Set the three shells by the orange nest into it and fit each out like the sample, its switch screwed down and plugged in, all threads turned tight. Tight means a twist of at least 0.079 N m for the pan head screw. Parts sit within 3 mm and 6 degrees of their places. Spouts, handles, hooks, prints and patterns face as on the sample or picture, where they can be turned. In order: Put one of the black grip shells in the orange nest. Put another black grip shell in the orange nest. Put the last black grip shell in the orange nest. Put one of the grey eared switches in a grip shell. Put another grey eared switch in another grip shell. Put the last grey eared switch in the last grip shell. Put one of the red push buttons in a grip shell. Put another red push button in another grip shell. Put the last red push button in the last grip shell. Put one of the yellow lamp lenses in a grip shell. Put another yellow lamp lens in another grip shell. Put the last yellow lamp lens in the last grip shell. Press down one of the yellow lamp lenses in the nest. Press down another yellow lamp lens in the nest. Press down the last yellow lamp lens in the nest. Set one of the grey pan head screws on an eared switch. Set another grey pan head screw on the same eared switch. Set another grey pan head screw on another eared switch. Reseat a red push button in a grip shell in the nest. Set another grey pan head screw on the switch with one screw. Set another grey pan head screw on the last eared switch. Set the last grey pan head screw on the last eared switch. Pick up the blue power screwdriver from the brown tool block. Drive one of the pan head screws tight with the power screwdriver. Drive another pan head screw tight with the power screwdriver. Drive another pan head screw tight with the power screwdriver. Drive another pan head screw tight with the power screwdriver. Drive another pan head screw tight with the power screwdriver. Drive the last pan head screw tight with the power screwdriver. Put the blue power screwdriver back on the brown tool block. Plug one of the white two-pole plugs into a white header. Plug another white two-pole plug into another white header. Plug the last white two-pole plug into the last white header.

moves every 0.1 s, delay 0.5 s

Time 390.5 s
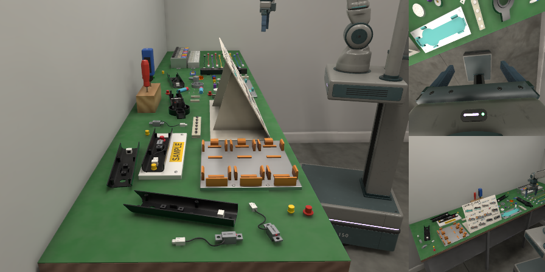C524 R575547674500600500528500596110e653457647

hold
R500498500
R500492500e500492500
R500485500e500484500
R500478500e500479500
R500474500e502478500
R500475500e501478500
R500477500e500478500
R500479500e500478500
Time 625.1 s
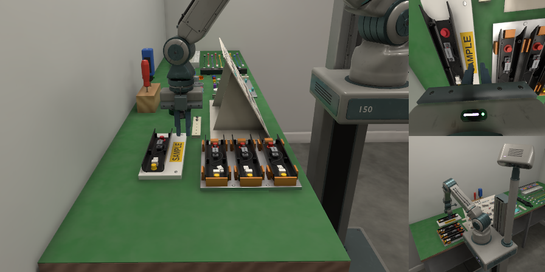C524 R483593463501600500600499498015e542469455

B494500500
B484500500
B471500501
B459500501
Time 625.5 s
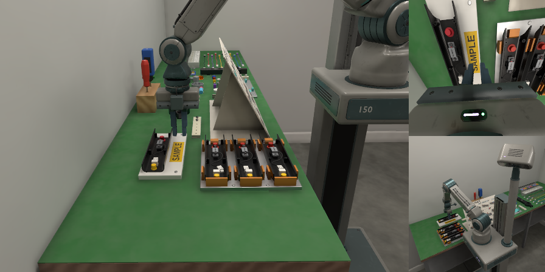C524 R481593462500600500600500498015e541470455

B449500502
B442500503
B437500503
B433500504
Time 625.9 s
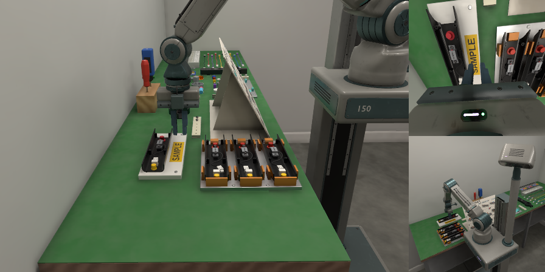C524 R482593466500600500600500498015e541470458

B432500504
B434500504
B438500503
B443500502
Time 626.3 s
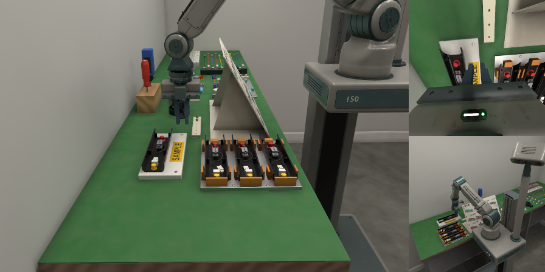C524 R482593487500600500600500499015e542470477

B451500502
B461500502
B473500502
B485500501
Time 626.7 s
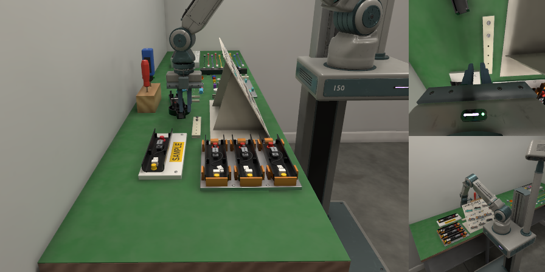C524 R483593514500600499600500500015e543470505

hold
hold
hold
hold
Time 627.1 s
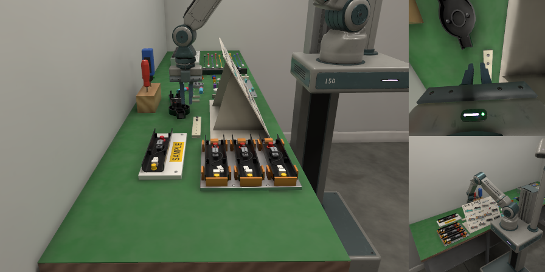C524 R484593533500600499600500500015e544470525

hold
hold
hold
R507502493
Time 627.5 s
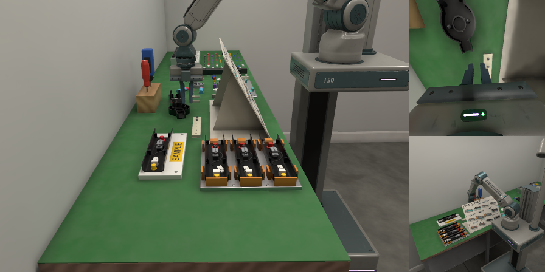C524 R484593534500600500600500500015e544470529

R514506485500501500500
R520511477
R522516476501502500500
R515517484
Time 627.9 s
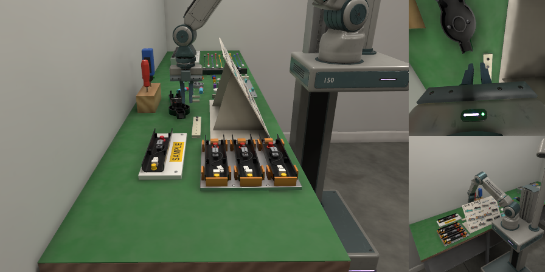C524 R484593535500600500600500500015e544470529

R506514493
R501508499
R500503500
hold
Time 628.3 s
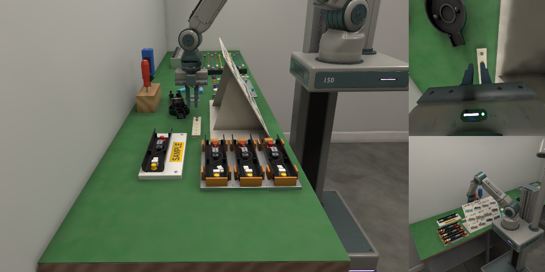C524 R490596528500600500600500499015e545470525

hold
R500506500
R500512500499499500500
R500515500
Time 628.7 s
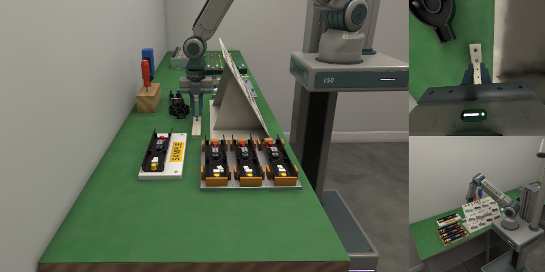C524 R493601525500600500600500498015e545472522

R500512501
R500507500
hold
R500500500
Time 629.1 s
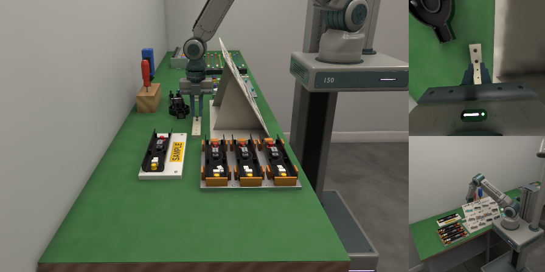C524 R493603525500600500600500498015e545473522

R500499500500500501485
hold
hold
hold
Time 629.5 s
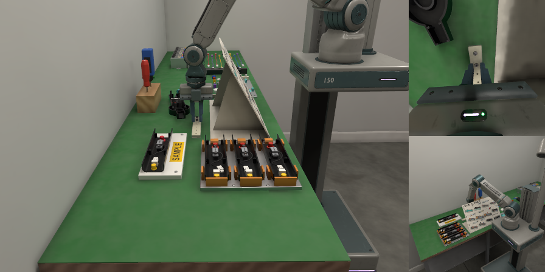C524 R493607525500600499600500499015e543476522

R500500501
hold
hold
hold
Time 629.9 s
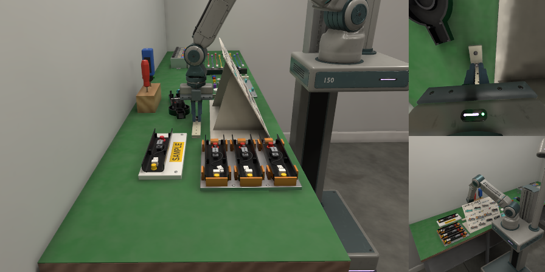C524 R492607525499600499600501499008e543476522

R501492500
R500484499
R500477495
R499474489
R499477478
R498483467
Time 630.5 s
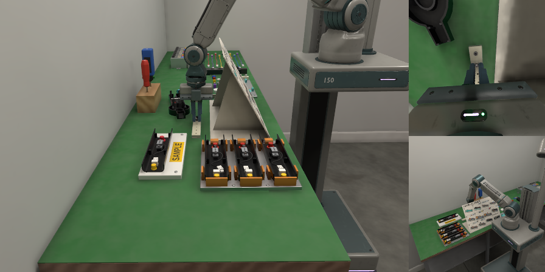C524 R492607525499600499600501499008e543476523

R498492456
R498497448
R498499443
R498500442e508515473
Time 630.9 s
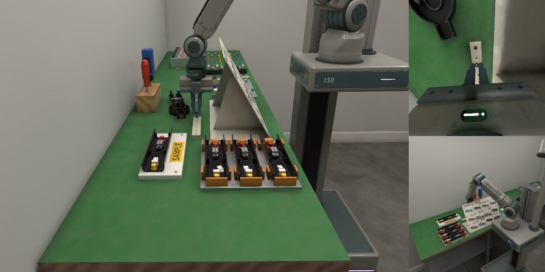C524 R492598523499600499600501499008e547470521

R502500445e508514476
R507500448
R514500453
R520500458
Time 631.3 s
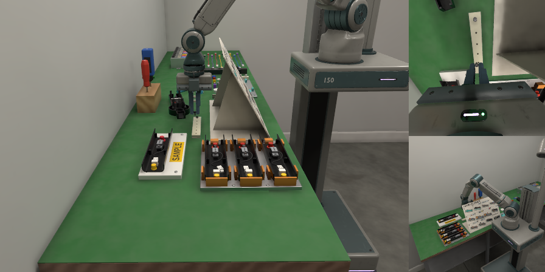C524 R491594506500600500600500499008e551471511

R528500464
R535500468
R543499472
R548499476
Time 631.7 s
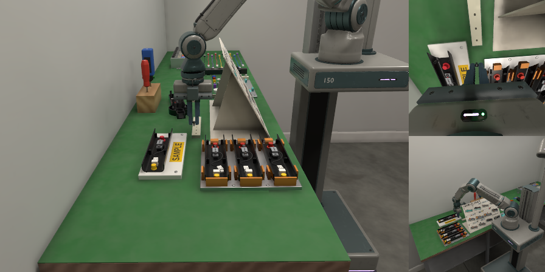C524 R492594483500600500600500499008e555477500

R553500480500500499500
R555500481
R555500481
R554500482
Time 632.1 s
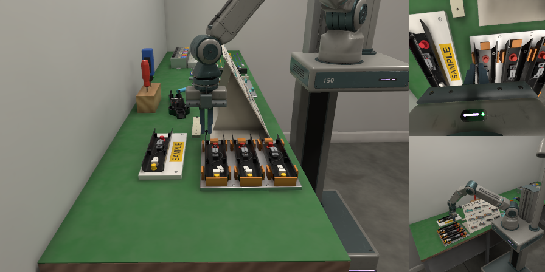C524 R502594467499600500600501499008e563476491

R550502483
R542505485e523495492
R526510491e511501494
R510512497e501506495
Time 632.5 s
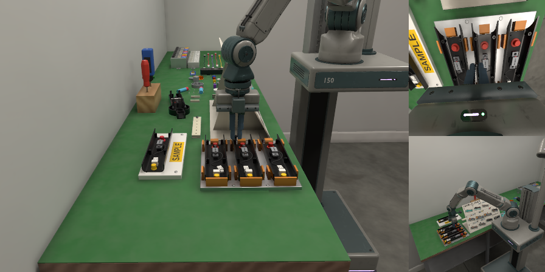C524 R524594457500600499600500499008e576470485

R501509500e497506497
Re498502499
R500500500
hold
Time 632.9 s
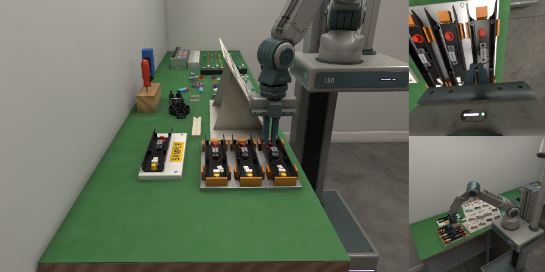C524 R544595450500600500600500499008e588467481

hold
R501503501
R501505501
R501506501
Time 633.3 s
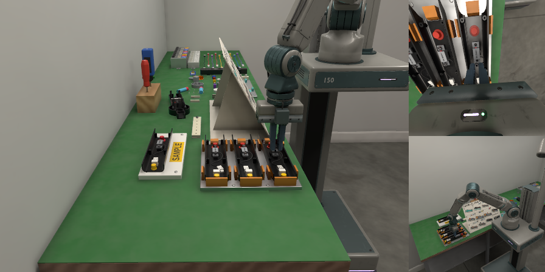C524 R547598449500600500600500499008e588469479

R500505500
R500504500
R500504500
R500504500
R500504500
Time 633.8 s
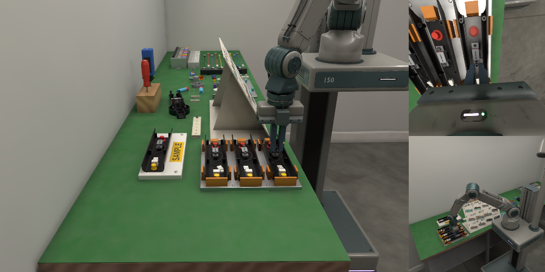C524 R547599449500600500600500499008e588469479

hold
R500501500
hold
hold
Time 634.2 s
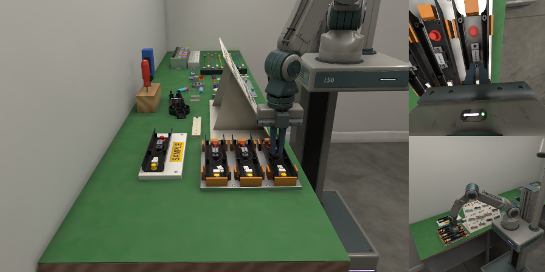C524 R547601449500600500600500499008e588470479

R500501500500500500510
R500501500500500500507
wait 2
R500496500
R500491500
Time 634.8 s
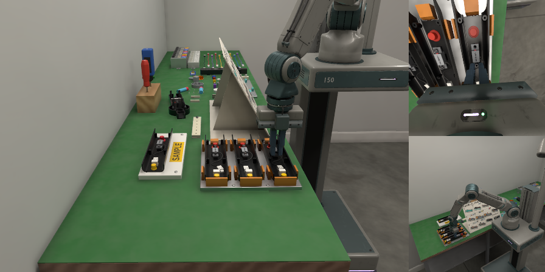C524 R547602449500600500600500499008e587471478

R493487503
R480486507
R464489512
R452494517
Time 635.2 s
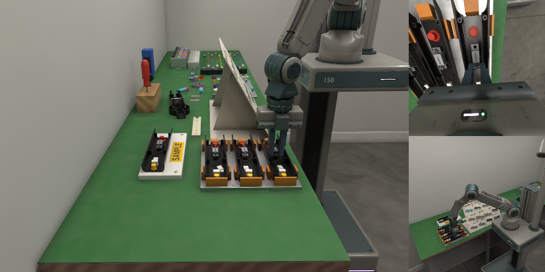C524 R547602449500600500600500499015e587471478

R446499520
R444500520e465513513
R445501520e466514514
R447500520e468515514
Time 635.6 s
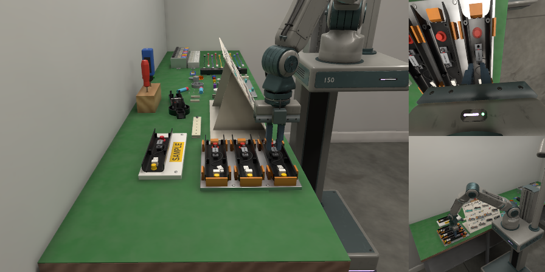C524 R544598450500600500600500499015e587469480

R451500522e471514514
R456500525e473512516
R462500531e476508518
R469500536e479503520
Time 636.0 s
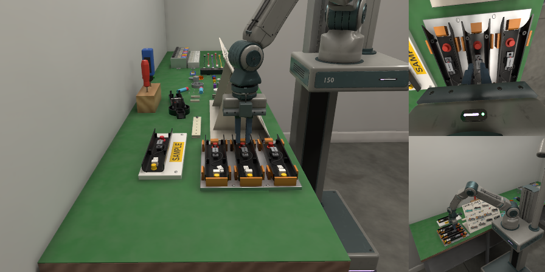C524 R522596458500600500600500499015e574472485

R477500541
R484500545
R491499550
R497499554
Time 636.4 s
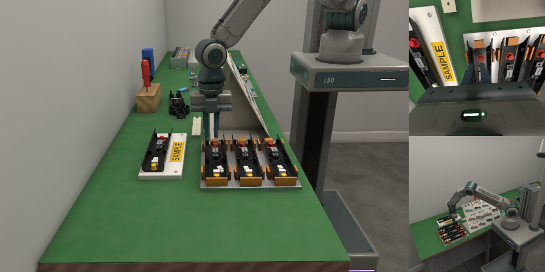C524 R502596468500600500600500499015e561478492

R501500557
R502500559
R502500559
R503500559
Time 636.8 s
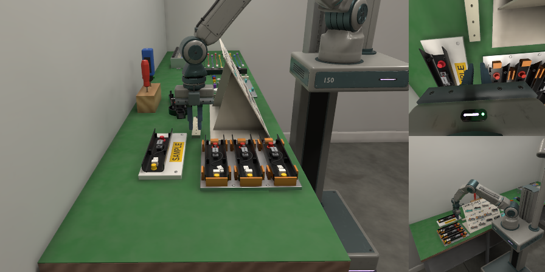C524 R492596485500600500600500499015e554478501

R503501555
R503504549e491495530
R501508534501500500500e491501522
R501512517
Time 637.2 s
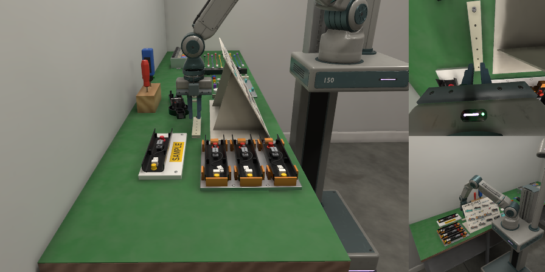C524 R491596508500600499600500499015e550472513

R500511503
hold
R500501500
hold
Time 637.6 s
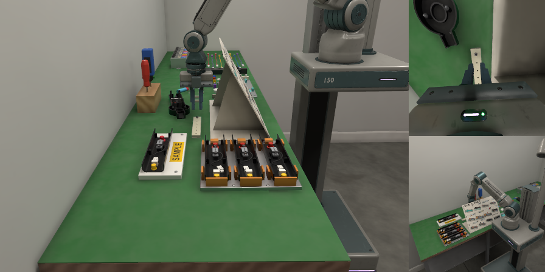C524 R493597531500600499600500499015e546469526

hold
R499506499
R499513499500501500500
R499515499
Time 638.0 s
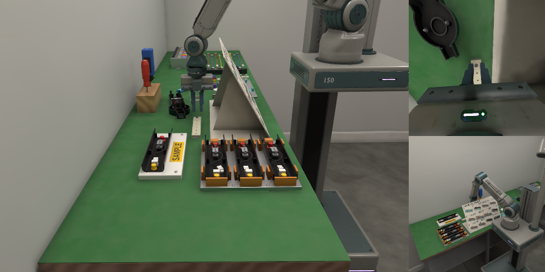C524 R493601535500600500600500499015e544471529

R499512499
R500507500
hold
hold
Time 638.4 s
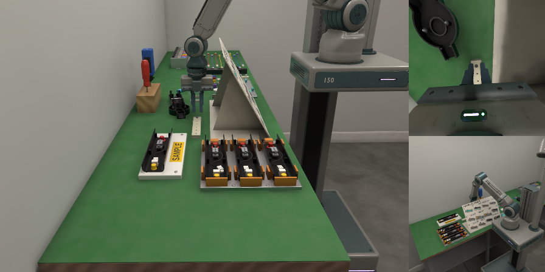C524 R493603535500600500600500499015e543471529

R500500500500500501485
hold
R500500500500500500500
hold
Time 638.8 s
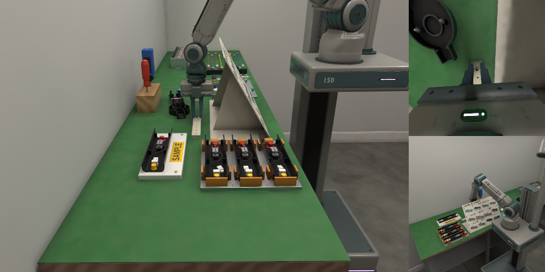C524 R493607535500600500600500498015e541475529

hold
hold
R500492500
R500484499
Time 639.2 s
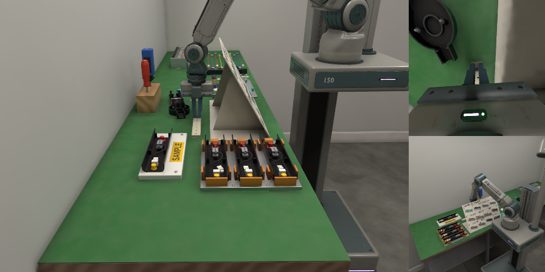C524 R493607535499600500600501498008e541475529

R500476495
R501475489
R500478479
R499484470
R498490459
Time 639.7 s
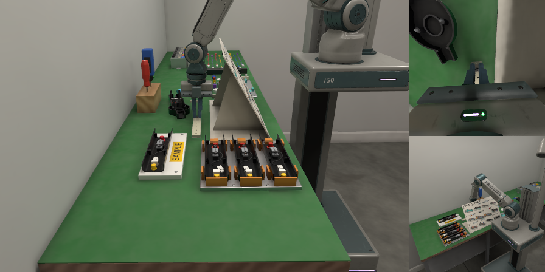C524 R493606535500600500600500498008e541475529

R498496450
R498499445
R498500444
R499501444
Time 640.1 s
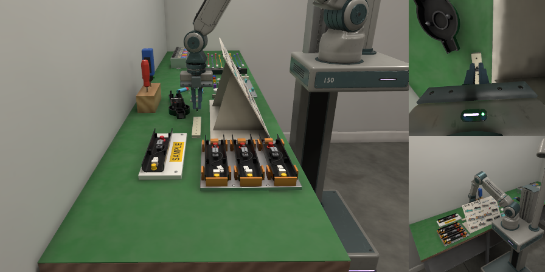C524 R493596531500600500600500498008e546468525

R500500445e508513476
R503500449
R507500453
R515500459
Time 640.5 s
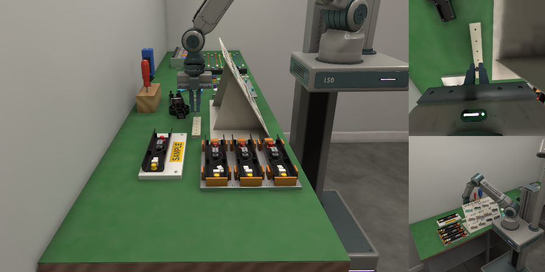C524 R491594511500600500600500498008e550470514

R521500464
R529499471
R535499476
R543500482
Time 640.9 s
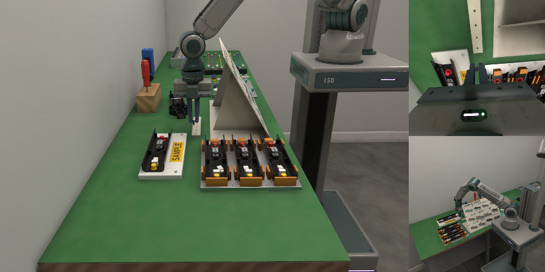C524 R491594488500600500600500498008e554476502

R549500487
R553500491
R555499493
R556500493
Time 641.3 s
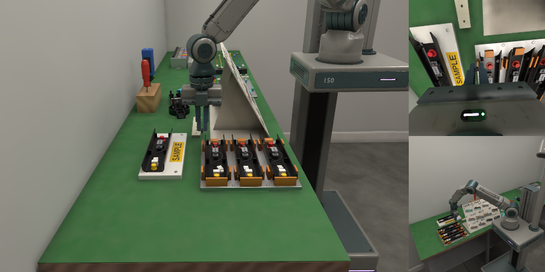C524 R499594473500600500600500498008e561476494

R555500493
R550503494
R541506495
R524510498
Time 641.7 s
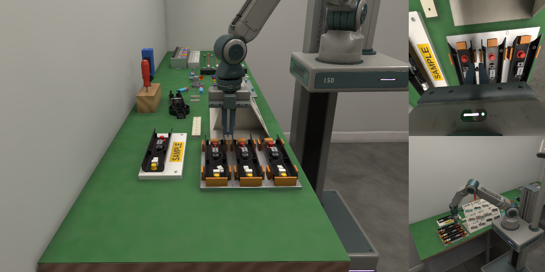C524 R519594466499600500600501498008e572469489

R509512499
R501509500
hold
hold
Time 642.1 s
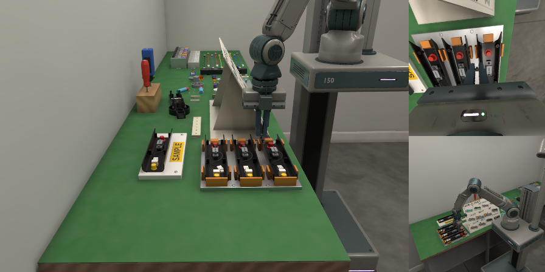C524 R541594463499600500600501498008e584463486

hold
R499503500
R499506499
R500507499
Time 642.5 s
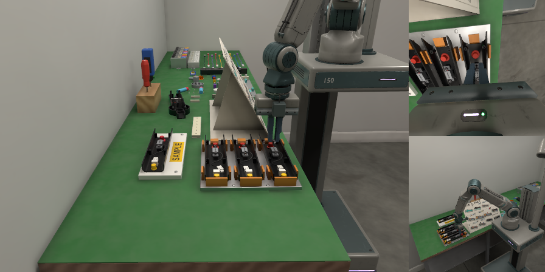C524 R548598462500600500600500498008e586464484

R500506499
R500506500e493503501
R500505500e493502501
R500503501e496501501
